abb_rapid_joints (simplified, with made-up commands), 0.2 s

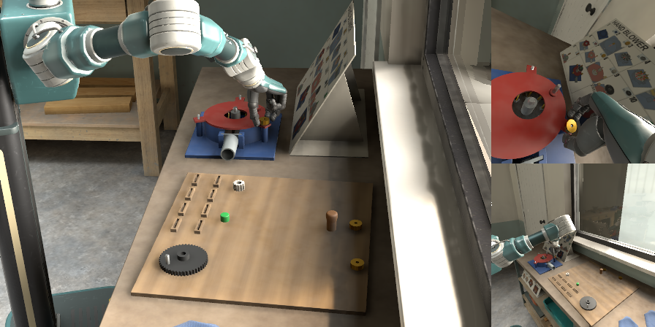R joints 119 41 -135 111 74 -27 46, 540 -77 74, -1 2 -100, 82 58 0, 33, tips 15 23 124, 24 70 125, 6 71 126, -10 40 66, -22 39 60. Torso joints 614. Base. Camera 152 -1812 906, 17 86 -47, 98 -21 -3
MoveAbsJ [118.6,40.8,-135.5,111.3,73.7,-27.2,45.8], v10, fine, tool0;
g_MoveTo 32.7;
Set_thumb [14.9,22.7,124.1];
Set_index [23.6,70.3,125.1];
Set_middle [5.8,70.6,125.6];
Set_ring [-9.8,40.5,65.9];
Set_little [-21.7,39.0,59.5];
Set_torso [614.3];
Set_base [0.0,0.0,0.0];

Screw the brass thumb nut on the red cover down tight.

MoveAbsJ [115.8,42.9,-132.6,107.2,95.0,-25.1,12.8], v100, fine, tool0;
g_MoveTo 33.1;
Set_thumb [15.0,22.8,124.1];
Set_middle [5.8,70.7,125.6];
Set_ring [-9.8,40.5,66.0];
Set_little [-21.5,39.0,59.6];
Set_base [0.0,0.1,0.0];
